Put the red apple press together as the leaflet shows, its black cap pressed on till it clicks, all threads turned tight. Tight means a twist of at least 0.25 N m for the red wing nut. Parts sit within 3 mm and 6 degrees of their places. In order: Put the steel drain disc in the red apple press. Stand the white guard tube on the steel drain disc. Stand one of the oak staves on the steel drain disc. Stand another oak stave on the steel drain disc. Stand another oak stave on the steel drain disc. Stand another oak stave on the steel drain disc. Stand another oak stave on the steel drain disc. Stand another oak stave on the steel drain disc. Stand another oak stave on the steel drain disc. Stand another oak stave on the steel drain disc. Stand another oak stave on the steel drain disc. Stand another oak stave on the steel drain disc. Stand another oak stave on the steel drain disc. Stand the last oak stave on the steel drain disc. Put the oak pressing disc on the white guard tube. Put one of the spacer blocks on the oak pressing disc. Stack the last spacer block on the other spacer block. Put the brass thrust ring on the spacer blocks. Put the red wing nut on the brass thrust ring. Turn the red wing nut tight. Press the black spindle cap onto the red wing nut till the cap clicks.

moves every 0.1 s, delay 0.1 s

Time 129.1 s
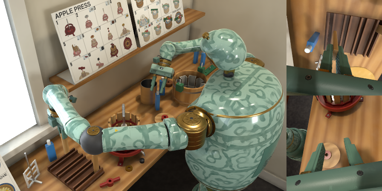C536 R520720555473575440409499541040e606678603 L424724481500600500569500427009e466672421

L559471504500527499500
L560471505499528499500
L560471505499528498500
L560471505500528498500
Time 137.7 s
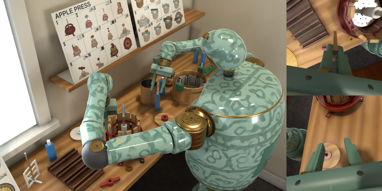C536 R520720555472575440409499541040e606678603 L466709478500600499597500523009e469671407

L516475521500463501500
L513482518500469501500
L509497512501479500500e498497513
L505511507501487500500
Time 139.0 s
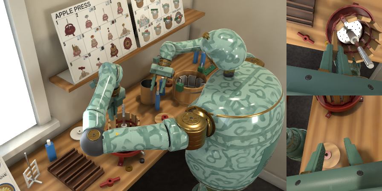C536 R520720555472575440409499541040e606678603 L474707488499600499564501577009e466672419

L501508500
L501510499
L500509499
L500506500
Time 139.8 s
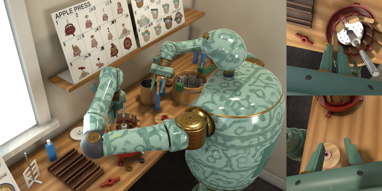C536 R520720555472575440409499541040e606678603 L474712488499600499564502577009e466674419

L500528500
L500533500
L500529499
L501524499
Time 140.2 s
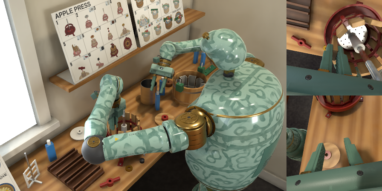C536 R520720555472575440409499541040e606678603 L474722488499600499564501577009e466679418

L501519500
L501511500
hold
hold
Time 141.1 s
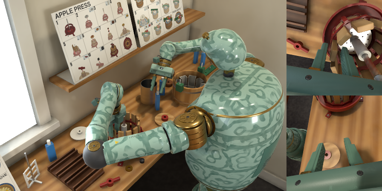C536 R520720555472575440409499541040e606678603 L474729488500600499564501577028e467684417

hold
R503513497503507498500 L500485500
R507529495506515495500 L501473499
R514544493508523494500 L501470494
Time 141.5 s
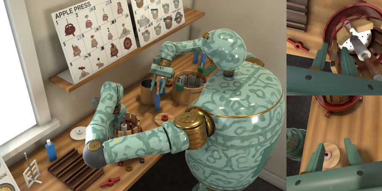C536 R521721554471576442410499544040e607678603 L474727488499600499564501577028e467683417

R518551492508528494519 L500478487
R520550491507530495500 L498491473
R520545491504528496500 L497503461
R518537492502524497500 L497511459500500499500
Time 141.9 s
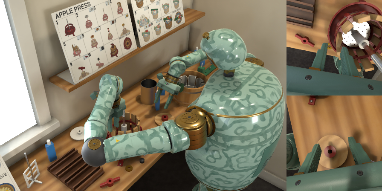C536 R527742552461584464432500574059e613683603 L473718483499600499564501577028e468678412

R516530494502520498500 L498512466
R510517498501512500500 L499508481
R504506500 L500503494500500500500
R500501501
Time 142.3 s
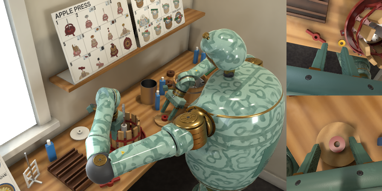C536 R533754549455586477455500589059e616691602 L472722469500600499564500577028e473678398

hold
hold
hold
R496507499
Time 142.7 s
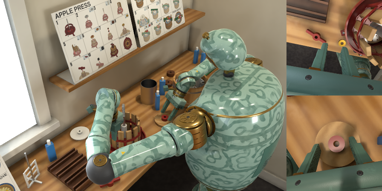C536 R533754549454586477455500590059e617691602 L472723469500600499564500577028e473678397

R492514499500500499500
R493512499
hold
hold
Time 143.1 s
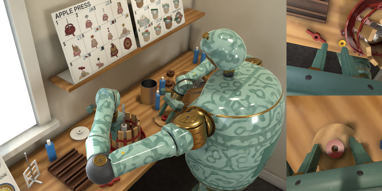C536 R531759549455586477455500590059e614693601 L472723469500600499564500577028e473678397

hold
R501499500501500500460
R500500500501500500460
R500500500500500500460
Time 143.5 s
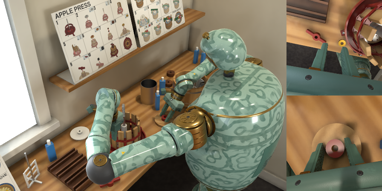C536 R531758549455587478456500590033e614693601 L472723469500600499564500577028e473678397

R501500500500500500490
R501500500500500500490
R500500499500500500490
hold
hold
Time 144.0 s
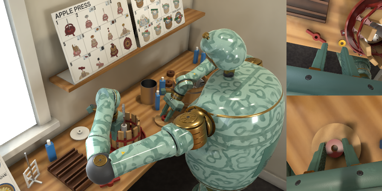C536 R531758549455587478456500590033e614693601 L472723469500600499564500577028e473678397

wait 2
R499487498e497490503
R497473495500499500500
R492463487500496500500 L500499499
R487460477500493499500
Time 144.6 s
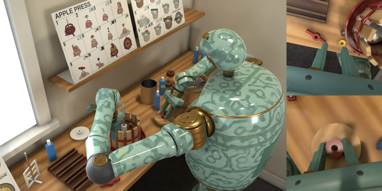C536 R530751548455587478455500589033e612690602 L472723469500600499564500577028e473678398

R482458470501491499500
R480458467501490500500
R480459467500490500500
R481459467499491500500
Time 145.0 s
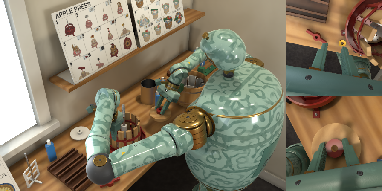C536 R523734535459587473443499582033e599682601 L472723469500600499564500577028e473678397

R481459467500491500500
R481459467500491500500
R480459467500490500500
R480458467499490501500
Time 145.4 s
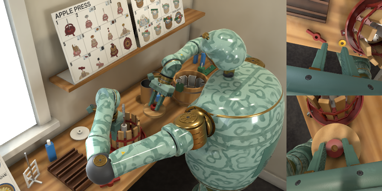C536 R514716520465588467432500573033e580671593 L472722469500600499564501577028e473678397

R481459467499490501500
R481459467499491501500
R481459467499491501500
R481460468499491501500
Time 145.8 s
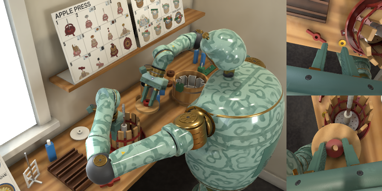C536 R507701507469587462423500564033e570664586 L472722469500600499564501577028e473678397

R484465473499492501500
R488473479499494501500
R494485488
R498494496
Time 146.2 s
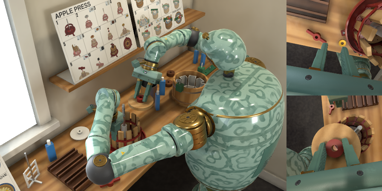C536 R500688497473587458417501555033e561656575 L472723469500600499564500577028e473678397

R500498500500500501500
hold
hold
R490501502
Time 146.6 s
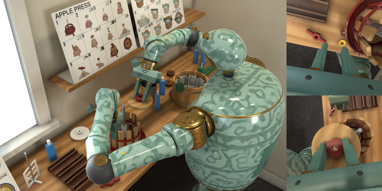C536 R500687497472586458417500555033e561655574 L472722469500600499564500577028e473678397

R479503504
R471504504
R468504504
R470503505
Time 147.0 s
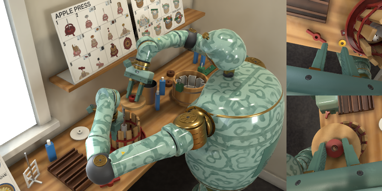C536 R489689498473587458417500555033e557656569 L472723469500600499564500577028e473678397

R475502504
R485501503
hold
hold
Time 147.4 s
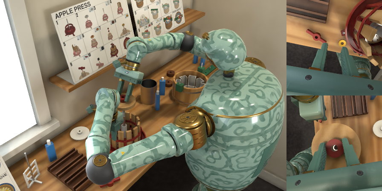C536 R482690499472586458417500555033e554656565 L472723469500600499564500577028e473678397

hold
R501502500
R501505499
R501507500
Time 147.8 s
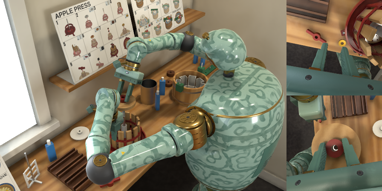C536 R482691499472586458417500555033e554657566 L472722469500600499564500577028e473678397

R501507500
R501505500
hold
hold
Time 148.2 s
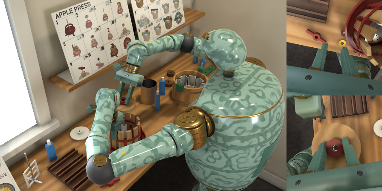C536 R482693499472586458417500555033e554658566 L472723469500600499564500577028e473678397

hold
R501511500
R501525500
R501537500
R500542500
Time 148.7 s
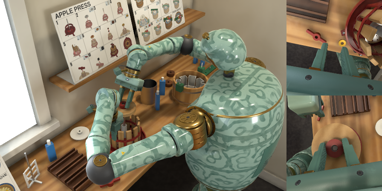C536 R482700499472586458417500555033e554661567 L472722469500600499564500577028e473678397

R501542499
R501538500
R501529500
R501519500
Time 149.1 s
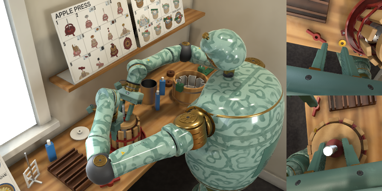C536 R482717499472586458417500555033e554671568 L472722469500600499564500577028e473678397

R501509500
R501503500
hold
hold
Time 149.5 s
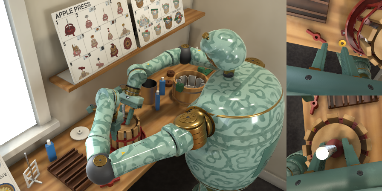C536 R482721499472586458417500555033e554675568 L472722469500600499564500577028e473678397

R501499500500500500519
hold
hold
hold
hold
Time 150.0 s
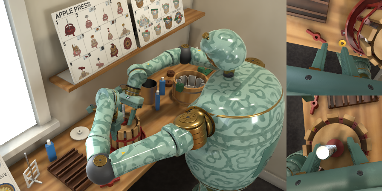C536 R482721499472586458417500555052e554674568 L472723469500600499564500577028e473678397

hold
R505487506
R511475515
R520468527
R528469534
R528472533
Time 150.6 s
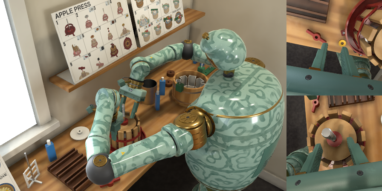C536 R487713505472586458417500556052e558670574 L472723469500600499564500577028e473678397

R523479526
R512489514
R504497505
hold
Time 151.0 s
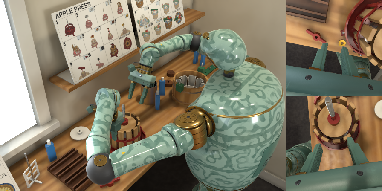C536 R496704516471586458417499556052e567665584 L472722469500600499564500577028e473678397

hold
B500500501
B497495508
B493486521
